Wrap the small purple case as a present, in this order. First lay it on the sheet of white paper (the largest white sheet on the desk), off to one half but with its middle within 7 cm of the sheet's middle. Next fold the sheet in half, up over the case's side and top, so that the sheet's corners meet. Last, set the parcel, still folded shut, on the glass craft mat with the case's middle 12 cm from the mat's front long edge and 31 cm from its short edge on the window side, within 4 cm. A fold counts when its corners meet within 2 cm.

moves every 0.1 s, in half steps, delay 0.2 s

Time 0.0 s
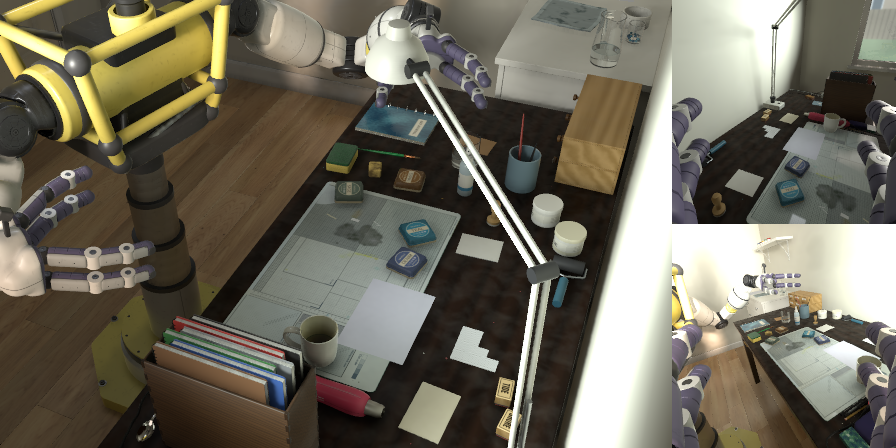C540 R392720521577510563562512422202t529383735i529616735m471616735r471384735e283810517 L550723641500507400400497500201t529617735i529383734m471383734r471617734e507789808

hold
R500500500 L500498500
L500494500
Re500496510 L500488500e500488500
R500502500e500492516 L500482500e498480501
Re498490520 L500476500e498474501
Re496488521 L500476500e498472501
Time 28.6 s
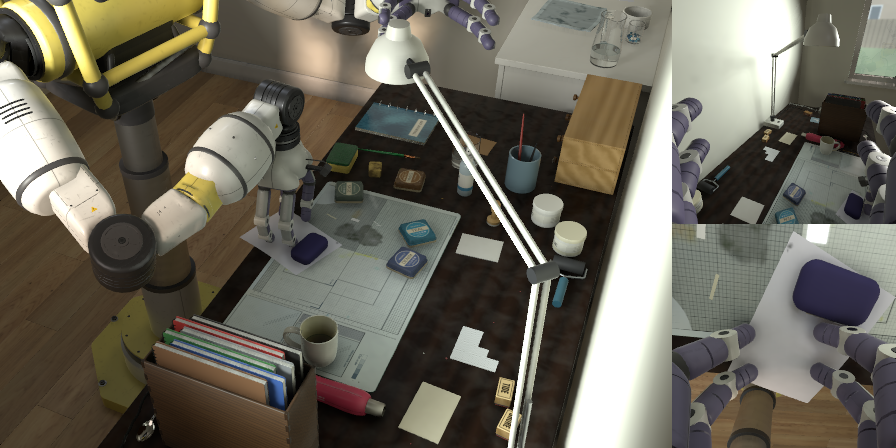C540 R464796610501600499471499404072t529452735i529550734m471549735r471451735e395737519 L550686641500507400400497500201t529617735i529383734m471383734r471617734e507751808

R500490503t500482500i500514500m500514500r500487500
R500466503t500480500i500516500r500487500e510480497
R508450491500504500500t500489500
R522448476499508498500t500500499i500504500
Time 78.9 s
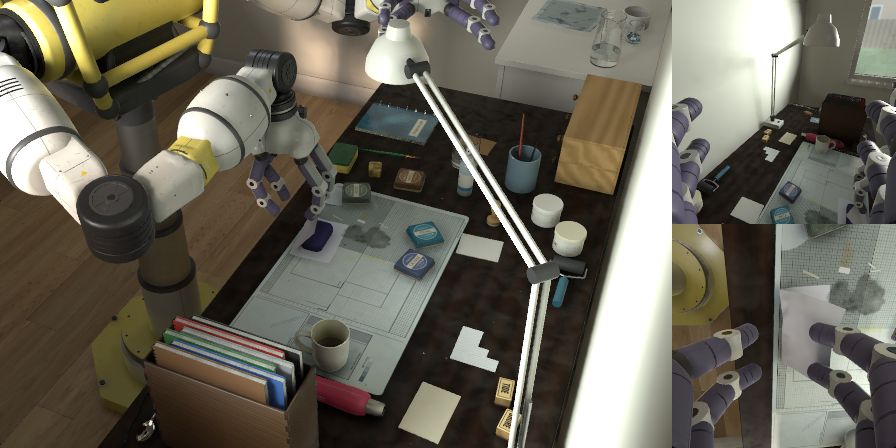C540 R472777605510599496593489464064t529455735i529545735m471545735r471456735e400709510 L550686641500507400400497500201t529617735i529383734m471383734r471617734e507751808

R530528489
R527530492502500503500
R522530493502500503500
R518530494502500503500
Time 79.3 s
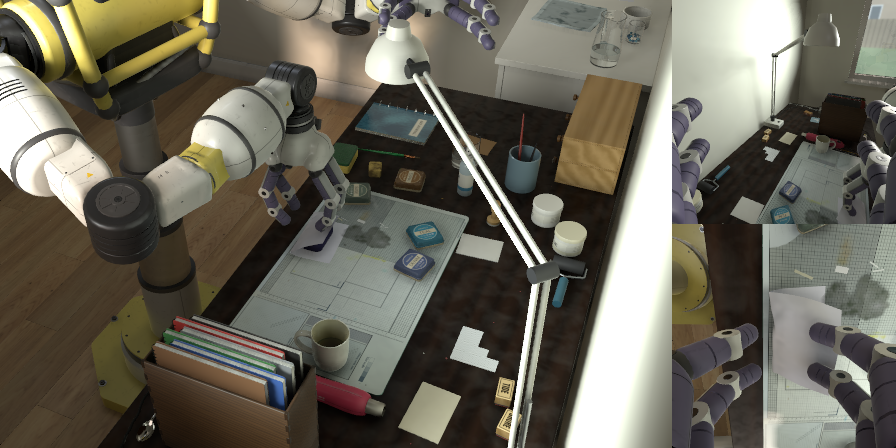C540 R478783603506600497593494464064t529455735i529545735m471545735r471456735e401712512 L550686641500507400400497500201t529617735i529383734m471383734r471617734e507751808

R515528493501500502500
R512526496501500502500
R509522498
R504514499500500500500
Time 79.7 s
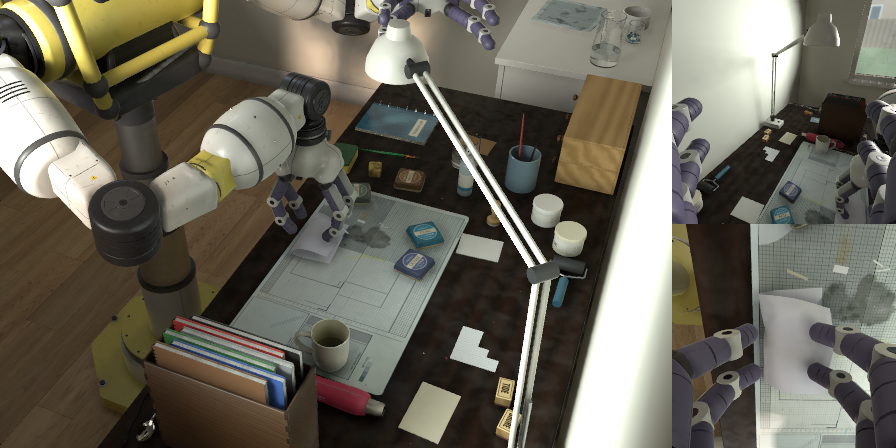C540 R481789602502600499593497464064t529455735i529545735m471545735r471456735e402715514 L550686641500507400400497500201t529617735i529383734m471383734r471617734e507751808

hold
hold
R500500503500496500500
R502502503500492500500
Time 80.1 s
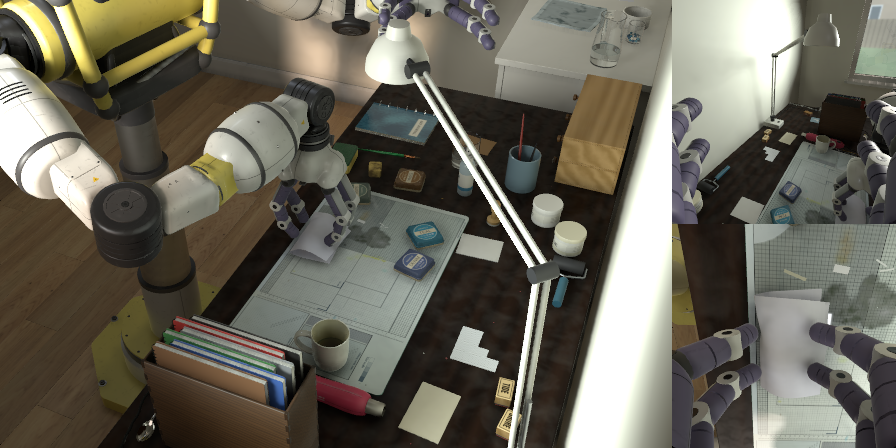C540 R482790601502600499593498464064t529455735i529545735m471545735r471456735e402715514 L550686641500507400400497500201t529617735i529383734m471383734r471617734e507751808

R502502503500488500500
R502500503500488500500
R501500504500488500500
R502502506500490500500e503492500
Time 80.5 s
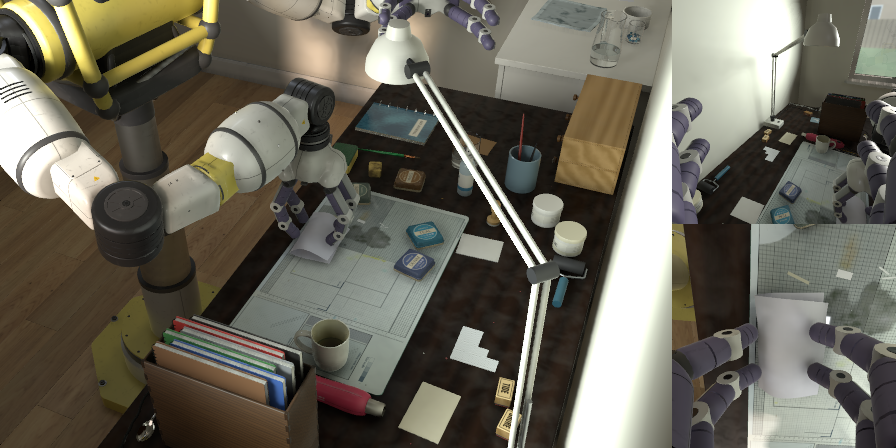C540 R482791602502600499596498471064t529455735i529545735m471545735r471456735e403715515 L550686641500507400400497500201t529617735i529383734m471383734r471617734e507751808

R502502503500490500500
R502500503500492500500
R501500502502494499500
hold
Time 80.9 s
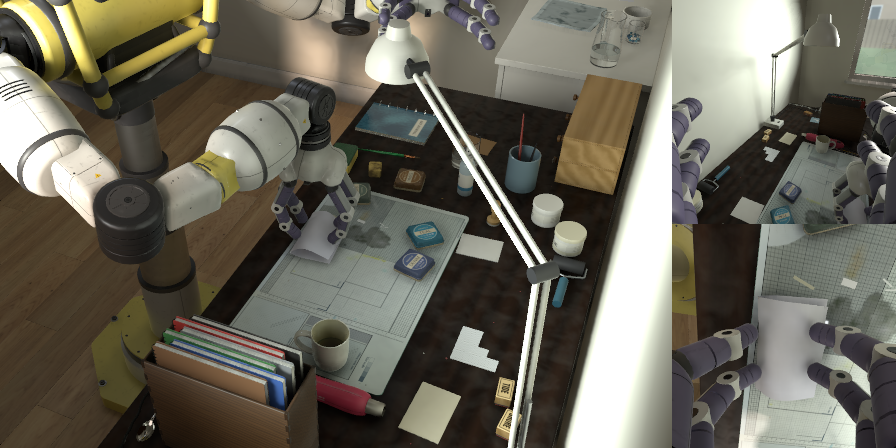C540 R482791603502600499598498479064t529455735i529545735m471545735r471456735e403714515 L550686641500507400400497500201t529617735i529383734m471383734r471617734e507751808

hold
hold
R501504502500502500500
R501508502500504500500
R501510502500506500500
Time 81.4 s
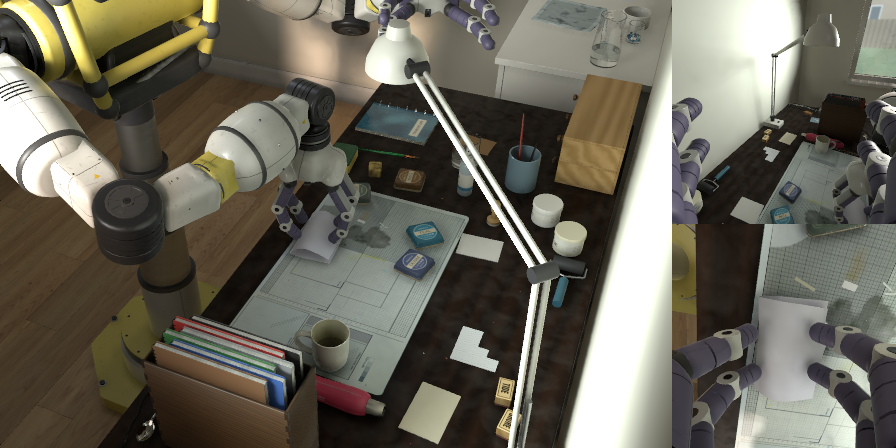C540 R482791603503600500598498479064t529455735i529545735m471545735r471456735e403714515 L550686641500507400400497500201t529617735i529383734m471383734r471617734e507751808

R501510502
hold
hold
Rt500504500i500495500m500496500r500504500
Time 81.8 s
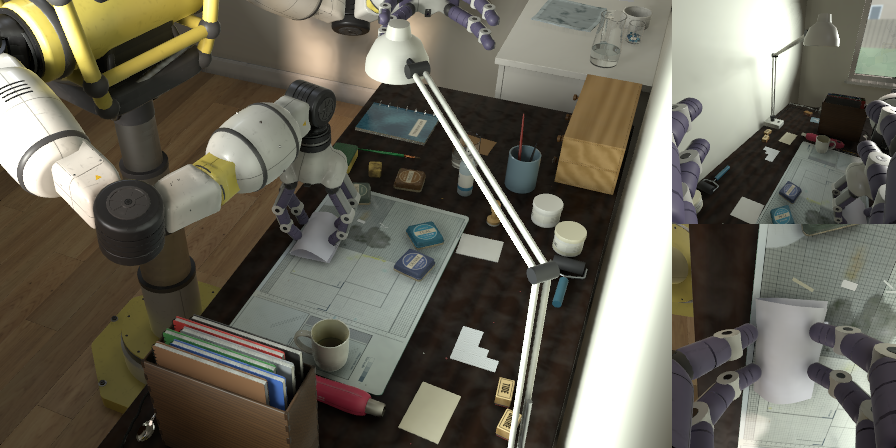C540 R483793604502600500597498476064t529455735i529545735m471545735r471455735e403715515 L550686641500507400400497500201t529617735i529383734m471383734r471617734e507751808

Rt500503499i500495499m500495499r500505499
R500502500499502498500t500503499m500495499r500505499
R498502501498502497500t500503499i500496499m500496499r500505499
R497504500498500494500
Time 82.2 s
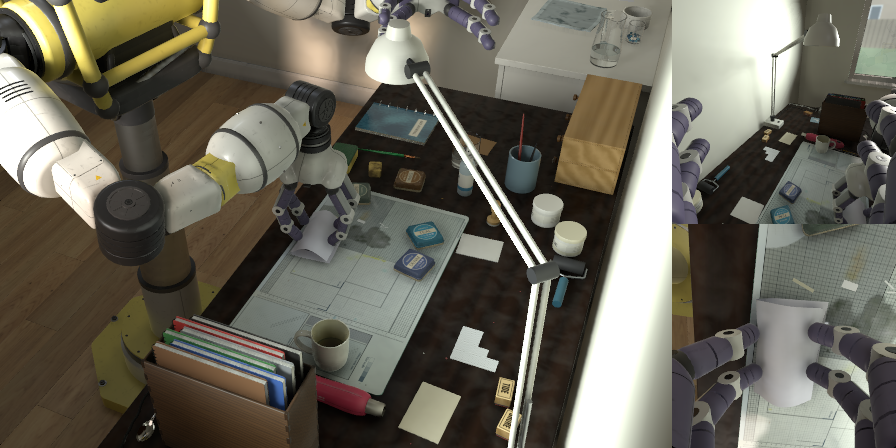C540 R483793603503600499597497476057t529459734i529541734m471541734r471459734e403715515 L550686641500507400400497500201t529617735i529383734m471383734r471617734e507751808

R497506500499500493500
R497508500499500493500m500497500
hold
hold
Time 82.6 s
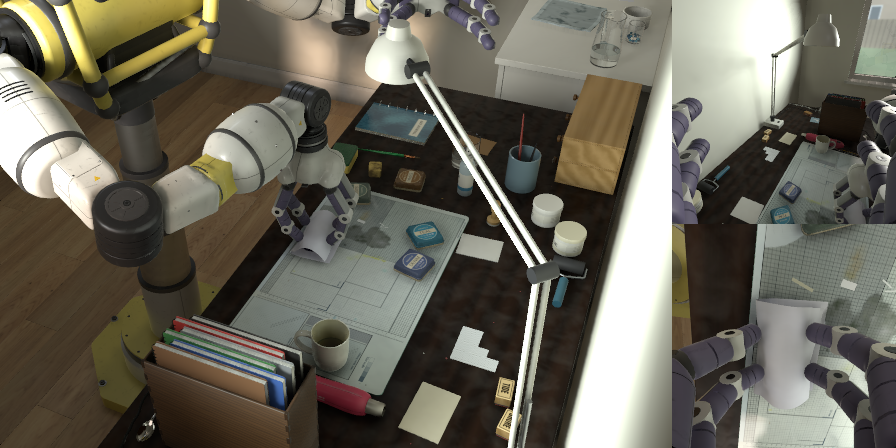C540 R482793604507600499597493475055t529460734i529540734m471540734r471460734e402716514 L550686641500507400400497500201t529617735i529383734m471383734r471617734e507751808

R500504500
R500502500t500499501i500499500m500499500r500501500
R500498500500500503500t500496501i500503500m500503500r500496500
R500494500t500494501i500506501m500506500r500494501
R500486500m500506500r500494500
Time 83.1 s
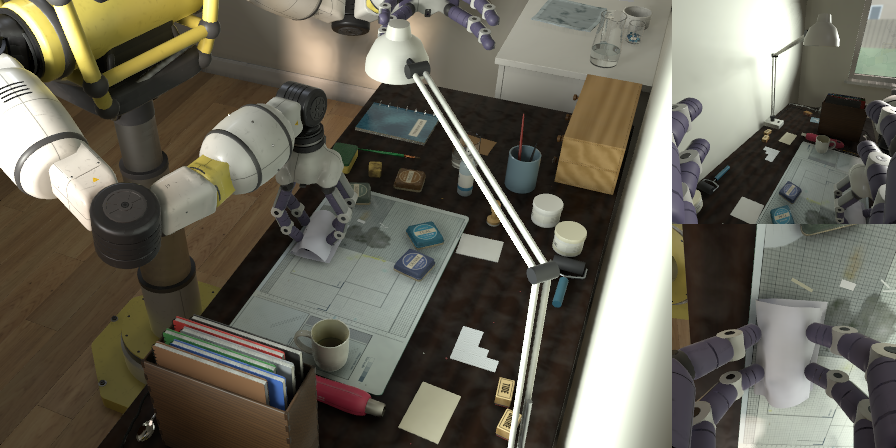C540 R482793604507600498597493476057t529458734i529541734m471541734r471459734e402716514 L550686641500507400400497500201t529617735i529383734m471383734r471617734e507751808

R497478500501500502500
R494470499i500502500r500498500
R492468499501502502500
R490468500
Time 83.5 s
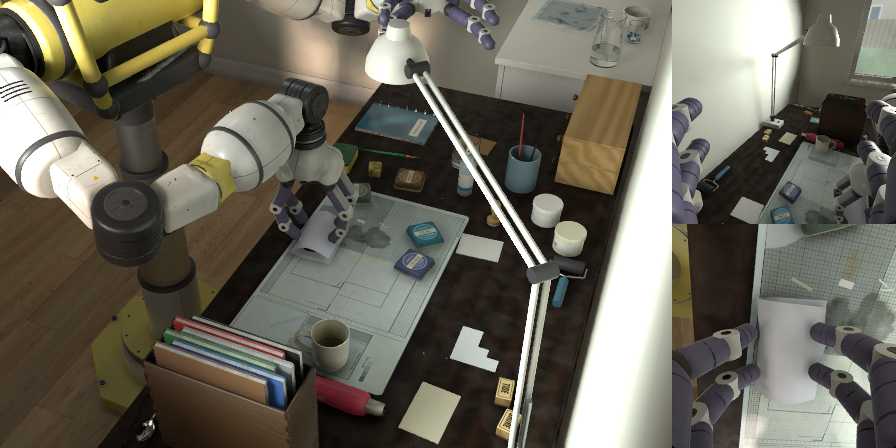C540 R482789603506600499597494475067t529454735i529546735m471547735r471453734e402714514 L550686641500507400400497500201t529617735i529383734m471383734r471617734e507751808

R489470499500502503500
R494482499
hold
hold
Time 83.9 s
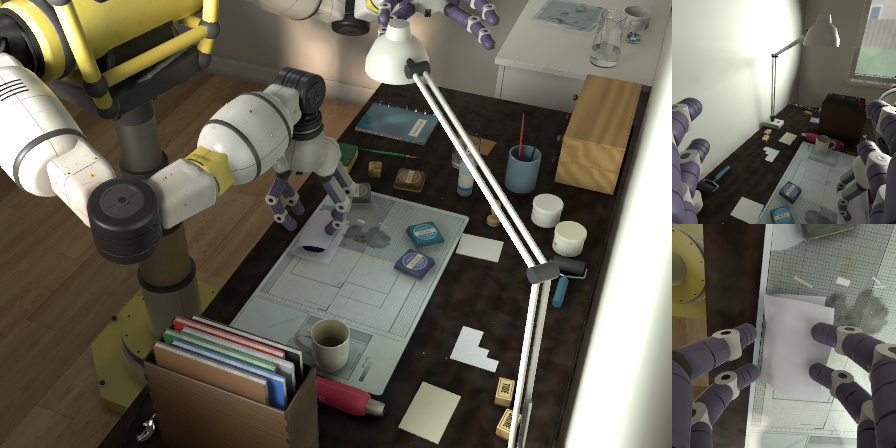C540 R480783603505600499596495474068t529454735i529547735m471547735r471453734e402711513 L550686641500507400400497500201t529617735i529383734m471383734r471617734e507751808

hold
hold
R494490499499502498500t500506500i500493500m500494500r500506500
R488482501499502496500t500512500i500487500m500488500r500512500
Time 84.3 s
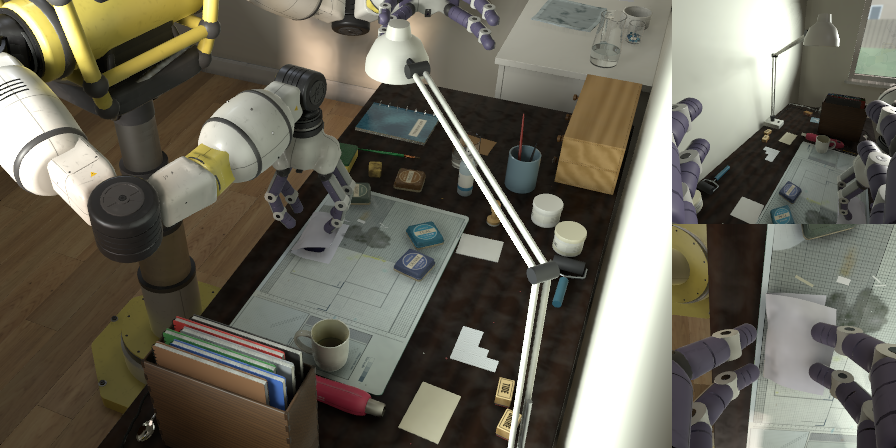C540 R480783603505600499597495474068t529454735i529547735m471547735r471453734e402711513 L550686641500507400400497500201t529617735i529383734m471383734r471617734e507751808

R482478504499504493500t500512500i500487500m500488500r500512500
R478484504498504491500t500512500i500487500m500488500r500512500e490488487
R474492505498504494500t500505500i500494500m500495500r500505500
R472500507498504497500t500504500i500495500m500495500r500505500
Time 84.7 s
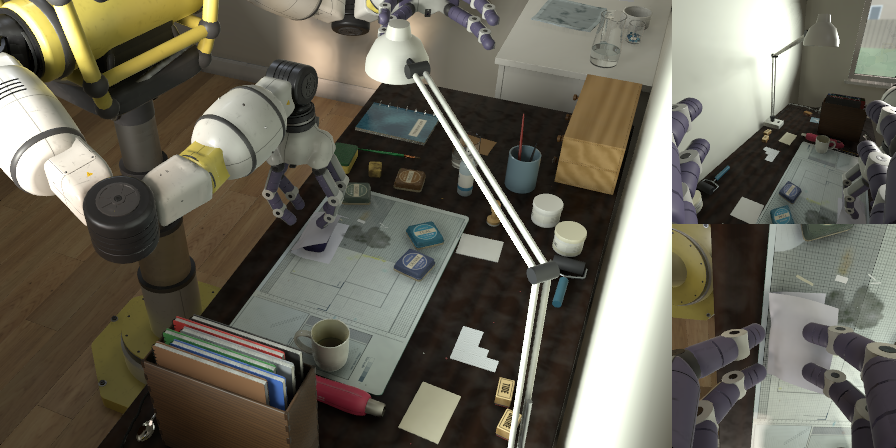C540 R477780604510600498595490472040t529468735i529533735m471534735r471466734e400710511 L550686641500507400400497500201t529617735i529383734m471383734r471617734e507751808

R479512506498504497500t500502499i500497499r500502499
R488520501498502497500t500506498i500492497m500493498r500507498
R499528498499502496500t500502499i500497499m500497499r500502499
R509530495500500497500t500505499i500493498m500493498r500507499
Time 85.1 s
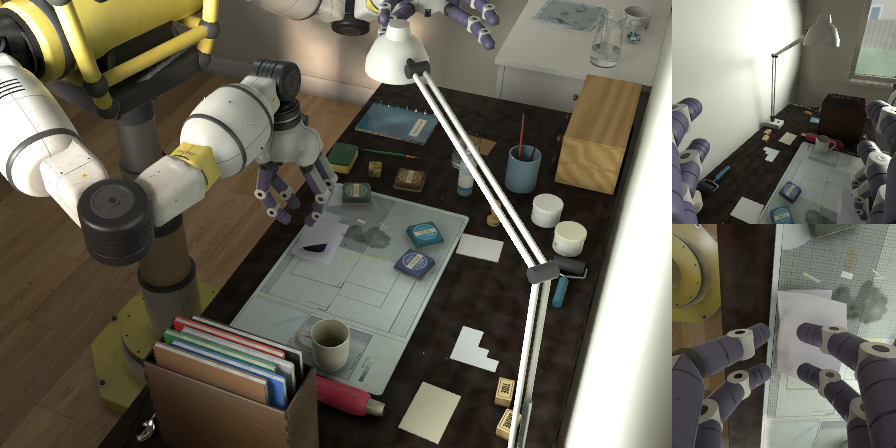C540 R473781605513599495594486470028t529473734i529527734m471529734r471471734e399711510 L550686641500507400400497500201t529617735i529383734m471383734r471617734e507751808

R518530494500496497500t500497501i500504501m500502501r500499501
R523524494499494496500
R522520496499494496500i500505502
R518516496499494498500r500498501
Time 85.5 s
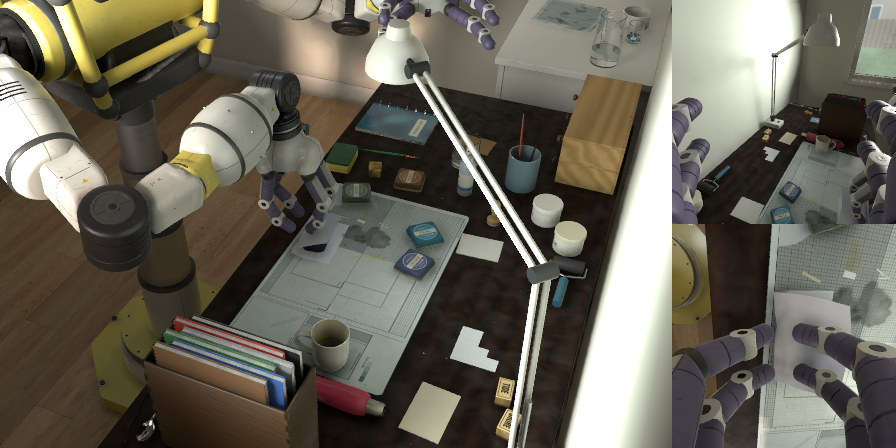C540 R477788604516599495595483472029t529472734i529527734m471527734r471473734e398714510 L550686641500507400400497500201t529617735i529383734m471383734r471617734e507751808

R513514495500494500500
R510510497
R504506499500498497500
R500502500
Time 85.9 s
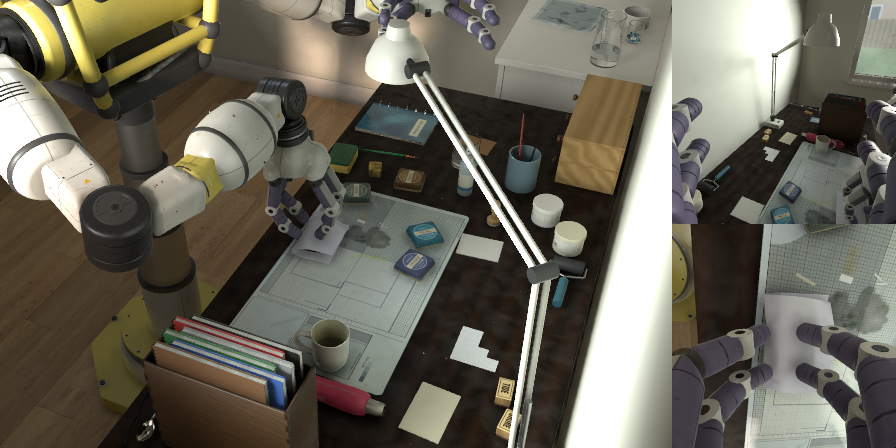C540 R479790603516599496595484475031t529472734i529528735m471528734r471472734e398715510 L550686641500507400400497500201t529617735i529383734m471383734r471617734e507751808

hold
hold
Rt500503500i500497500m500497500r500503500
R500502500t500502500i500496499m500497499r500504499
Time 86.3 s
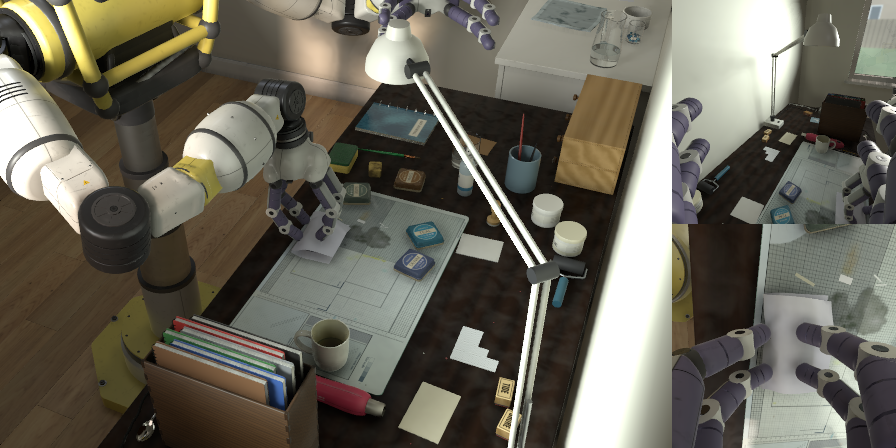C540 R479790603517598496595482475031t529472734i529528735m471528734r471472735e398715510 L550686641500507400400497500201t529617735i529383734m471383734r471617734e507751808

R498502501499500498500t500503500i500496500m500496500r500504500
R496502501i500495499m500496499r500504499
R494502502499500496500t500506498i500490497m500491497r500510497
R494502502499500496500t500511496i500484494m500485495r500516494
R494502502499500496500i500486495
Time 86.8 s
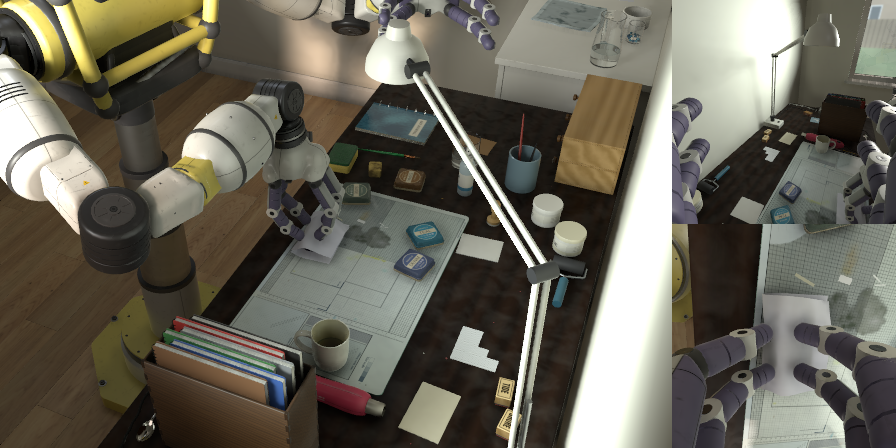C540 R479790603519598495595480475021t529476734i529522734m471522733r471478733e397715509 L550686641500507400400497500201t529617735i529383734m471383734r471617734e507751808

R494500502499500496500t500507498i500490497m500491497r500510497
R494502502499500496500m500492498
R494500502498500494500t500504499i500495499m500492497r500507498
Rt500504499i500495499m500492498
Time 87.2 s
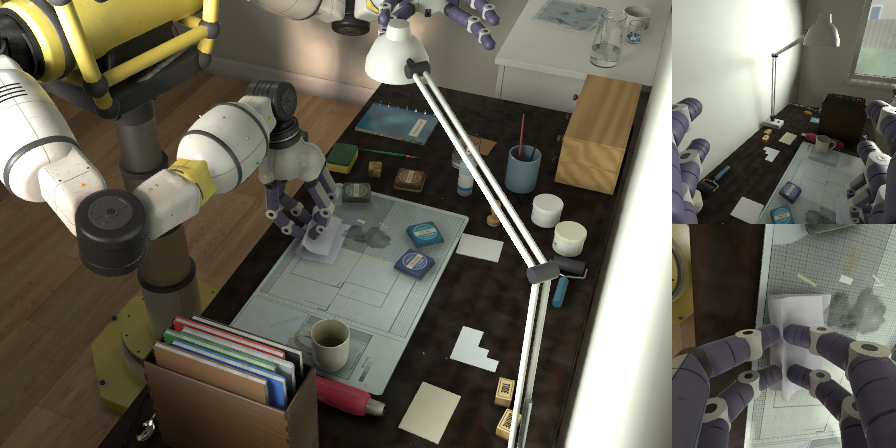C540 R478791603522597494594477475000t529484731i529510729m471514731r471488730e396716509 L550686641500507400400497500201t529617735i529383734m471383734r471617734e507751808

Rt500505499r500506499
Rm500492497r500507498
Rt500506498i500494498m500491497r500508498
Ri500493498
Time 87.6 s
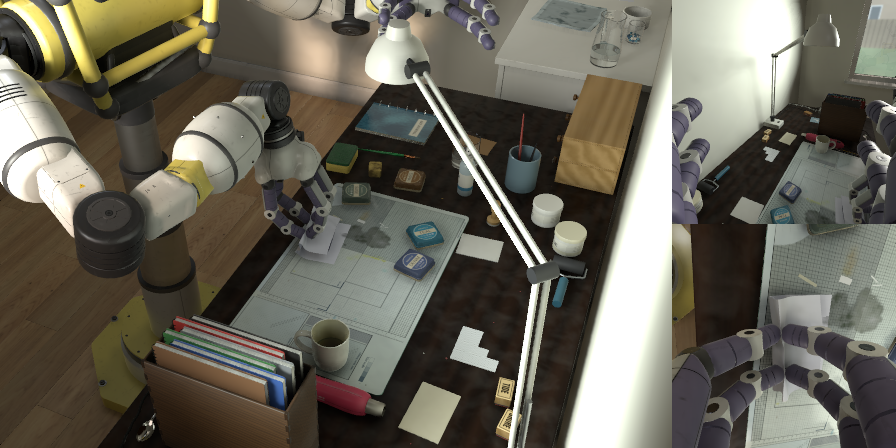C540 R477791604524597494594475476000t529485732i529510730m471513732r471488731e395716508 L550686641500507400400497500201t529617735i529383734m471383734r471617734e507751808

R500500500500500503500
R502500499503500510500t500503499i500498499m500495498r500504499
R504496499506500521500t500496501i500507502m500504501r500494502
R506496498506500521500t500492502i500514504m500510502r500488503e520486512
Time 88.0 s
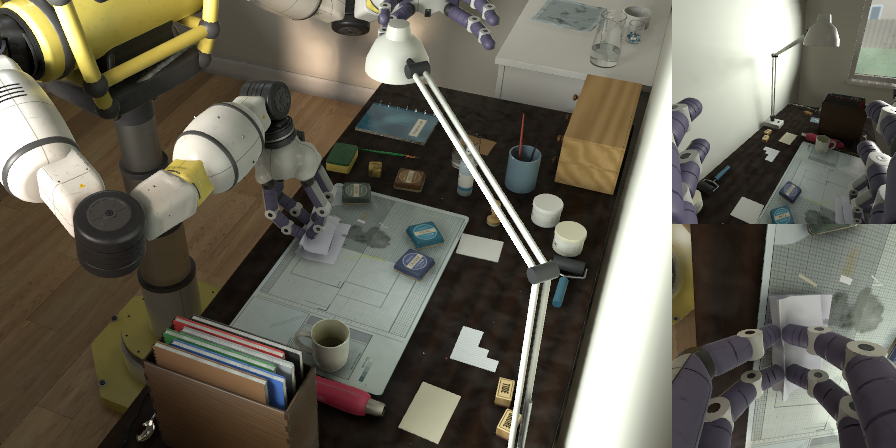C540 R477790604523597494594476476000t529485732i529510731m471513732r471488731e396716509 L550686641500507400400497500201t529617735i529383734m471383734r471617734e507751808

R509496498504500518500t500490502i500516504m500513502r500486503
R509498498503500513500t500492501m500510502r500489502
R510498497503500510500t500494500i500510501m500509501r500493500
R512500496503500508500t500496500m500504500r500496500
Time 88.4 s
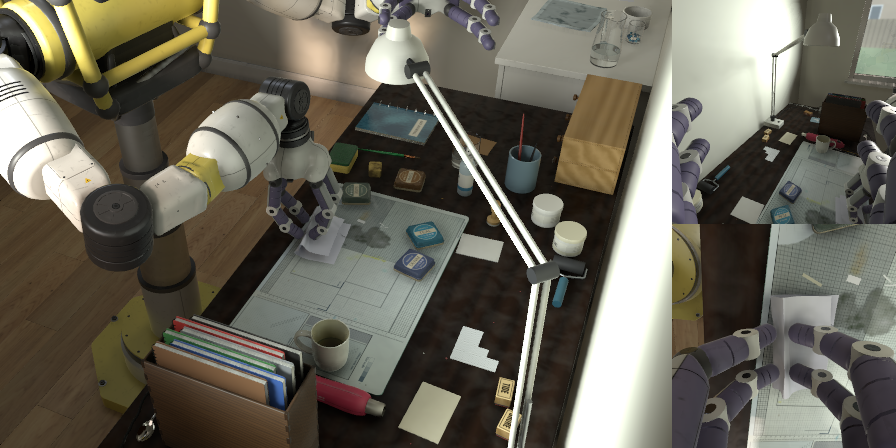C540 R478790604508600498597491475024t529475734i529524734m471525734r471475734e400713512 L550686641500507400400497500201t529617735i529383734m471383734r471617734e507751808

R510498497502500506500t500495500i500508500m500506500r500495500
R506494498502500506500i500507501m500505501
R504486499501500504500t500495500i500508500m500507500r500495500
R500476500500500500500i500503500m500504500
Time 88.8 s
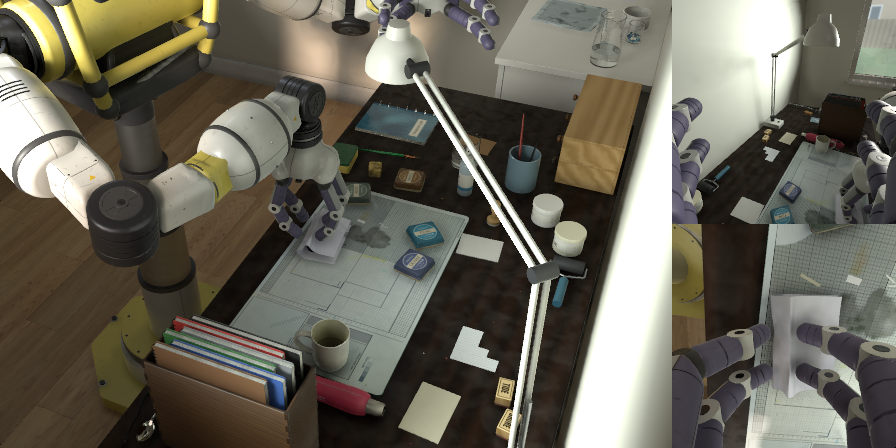C540 R479789603503600499597497475036t529470734i529531734m471530734r471470734e402713513 L550686641500507400400497500201t529617735i529383734m471383734r471617734e507751808

R496468501498500494500t500497500m500503500r500496500
R491466502495500491500
R490470503497500490500
R492480503
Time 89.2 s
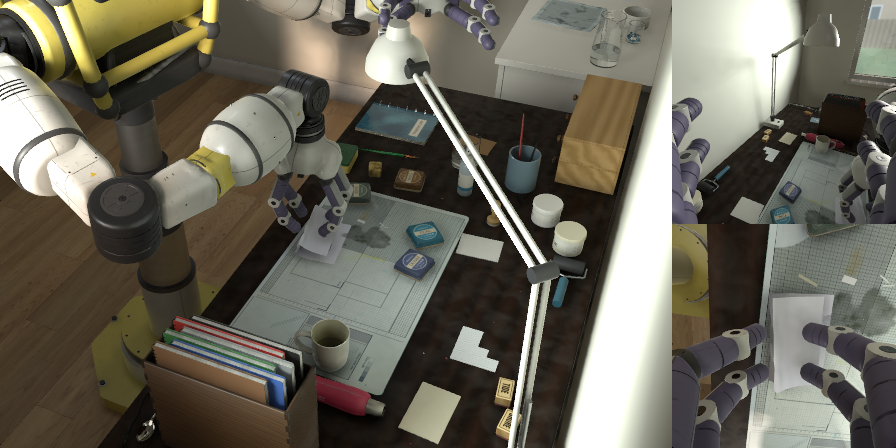C540 R479784603504600499597495475045t529465734i529536734m471535734r471466734e402710512 L550686641500507400400497500201t529617735i529383734m471383734r471617734e507751808

hold
hold
hold
R504504499498504494500
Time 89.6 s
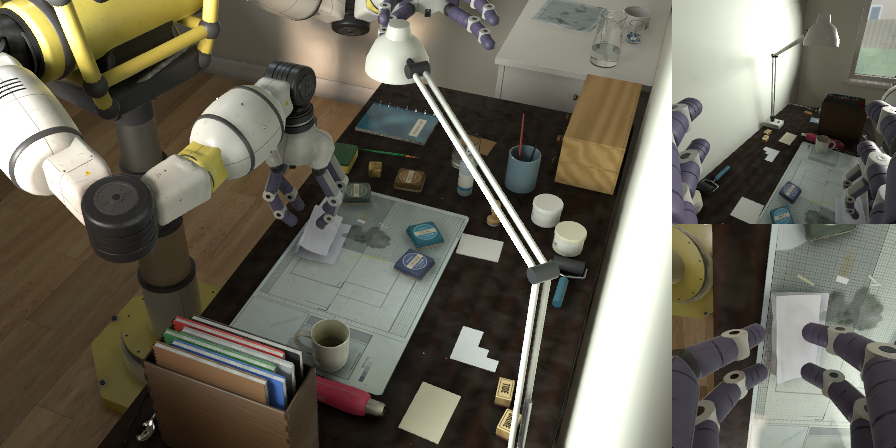C540 R478781603509600498597491475045t529465734i529536734m471535735r471465735e401709511 L550686641500507400400497500201t529617735i529383734m471383734r471617734e507751808

R508508497495506484500
R508512497494504479500
R508512497493502478500
R510512497494500479500
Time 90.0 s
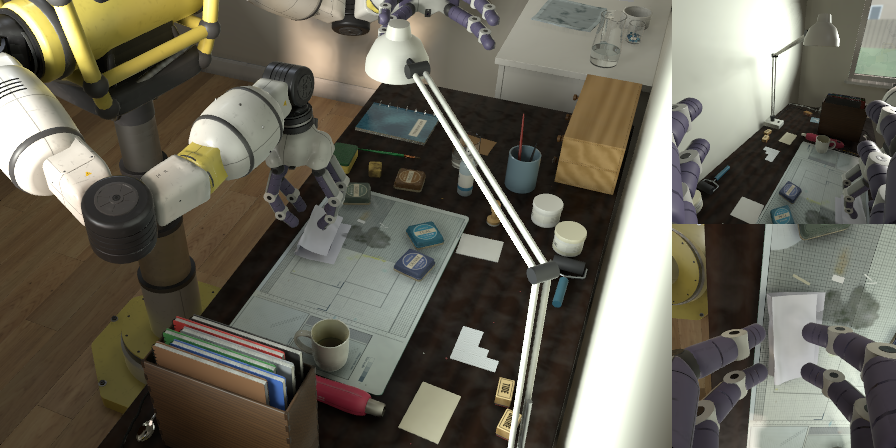C540 R479782603515599496595484473045t529465734i529535734m471535735r471464735e399710510 L550686641500507400400497500201t529617735i529383734m471383734r471617734e507751808

R512510496495500484500
R512510496497500490500
R512508496
R513506495500498497500
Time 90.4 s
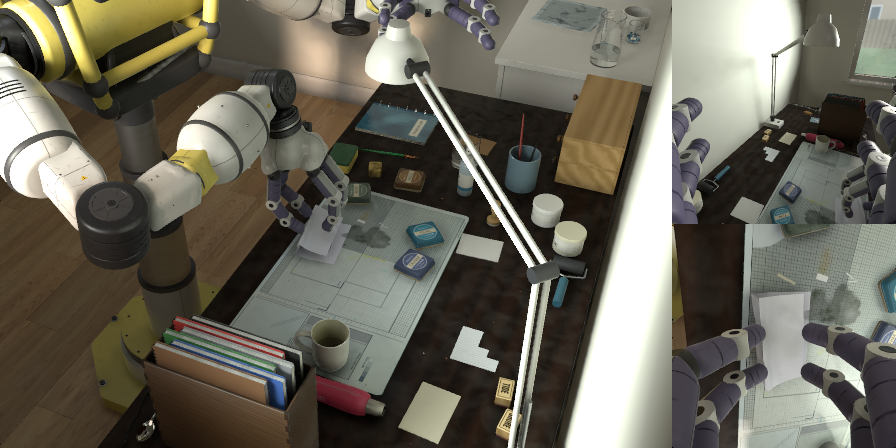C540 R482784602528596491592471473045t529465734i529535734m471535735r471464735e398712509 L550686641500507400400497500201t529617735i529383734m471383734r471617734e507751808

R513506495e499496498
R513506495e501498502
R515506496e502500503
R513506497e502502503
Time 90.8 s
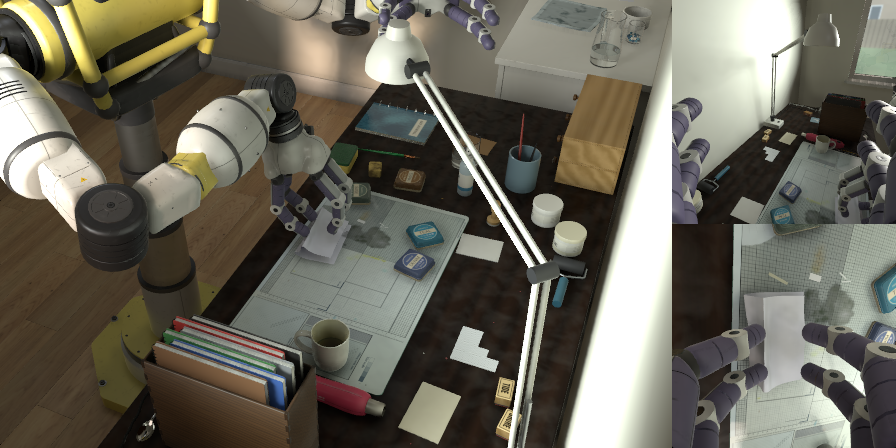C540 R485785601529595491592469474045t529465734i529535734m471535735r471464735e398712509 L550686641500507400400497500201t529617735i529383734m471383734r471617734e507751808

R512504496e503496500
R512502496e501500502
R509502495e501500502
R506502498
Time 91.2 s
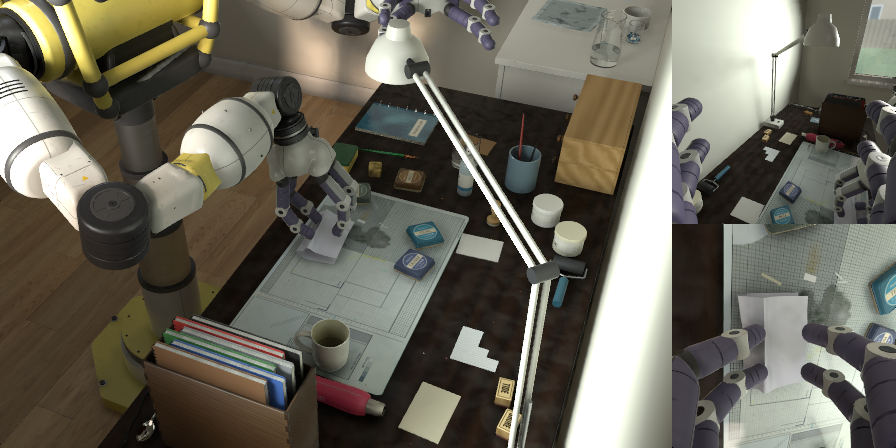C540 R488786600529595491592469474045t529465734i529535734m471535735r471465734e398712509 L550686641500507400400497500201t529617735i529383734m471383734r471617734e507751808

hold
hold
Rt501499501
hold
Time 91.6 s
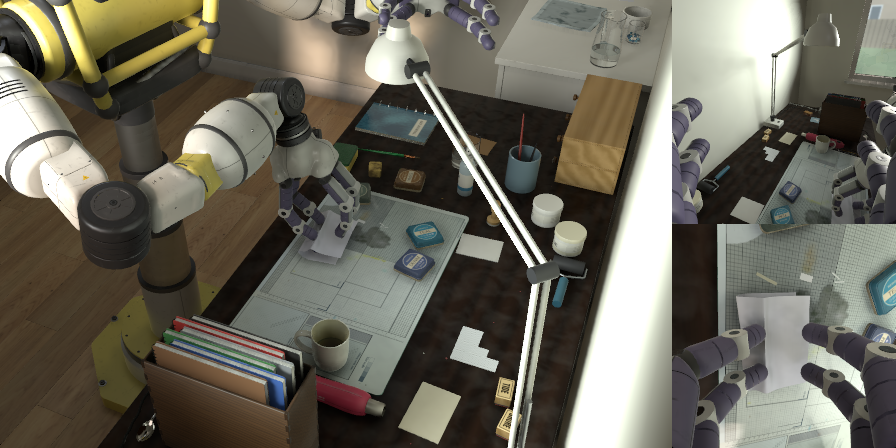C540 R489786600529595492592469474045t529465734i529535734m471535735r471465734e398712509 L550686641500507400400497500201t529617735i529383734m471383734r471617734e507751808

R500496500
R500492500
R502486499501500504500
R503484498502500509500
R506480498503502513500
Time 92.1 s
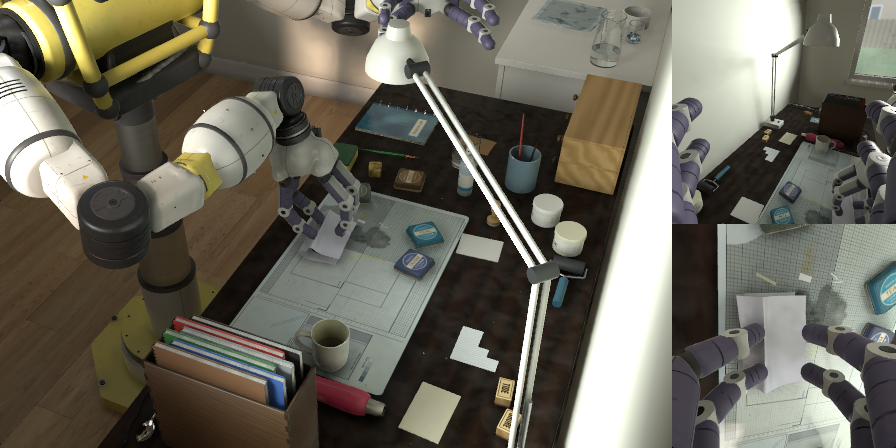C540 R489785600528596492592471474046t530464735i529535734m471535735r471465734e399711509 L550686641500507400400497500201t529617735i529383734m471383734r471617734e507751808

R504482499505502516500t499500500
R504484499506500518500
R504488499505500516500
R503492500503500510500
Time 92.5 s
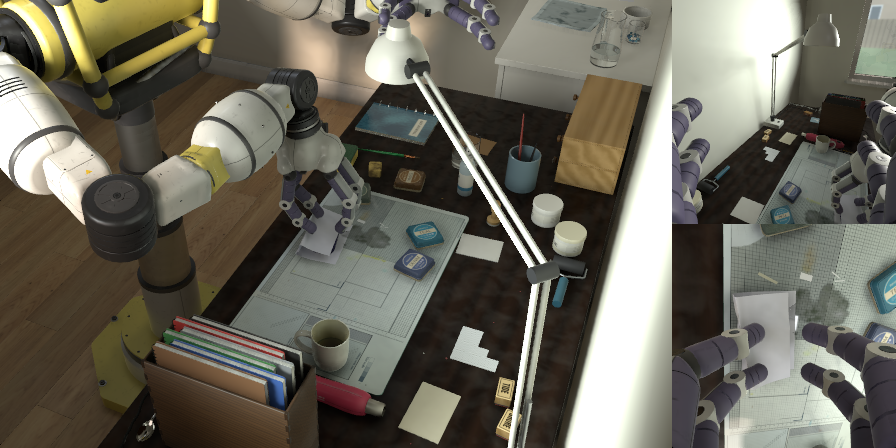C540 R489782600518598495594481473046t529464735i529535734m471535735r471465734e402708511 L550686641500507400400497500201t529617735i529383734m471383734r471617734e507751808

hold
hold
hold
R485500507501502504500t500503499i500497499m500497499r500503499
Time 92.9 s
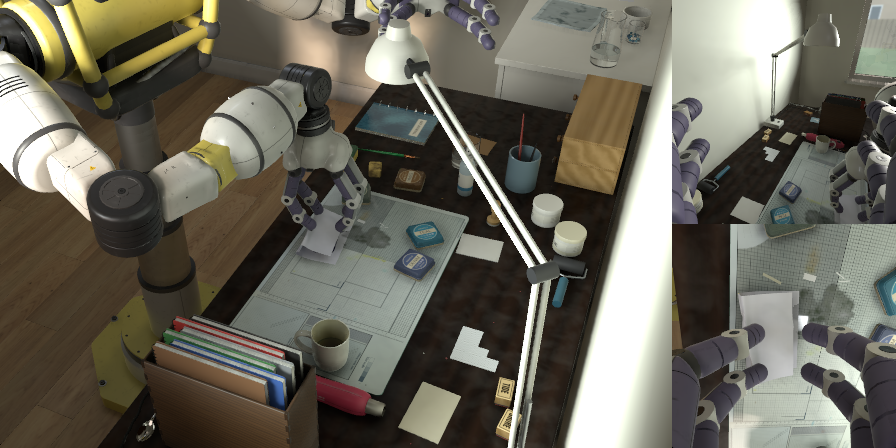C540 R489781600513599496595486473046t529464735i529535734m471535735r471465734e403708513 L550686641500507400400497500201t529617735i529383734m471383734r471617734e507751808

R469502512503504510500t500504499i500496499m500496499r500504499
R458504515505502516500t500501500i500499500m500499500r500501500
R457506513505500519500t500502500i500497500m500497500r500503500
R460508514506500521500t500504500i500497501m500497501r500503501
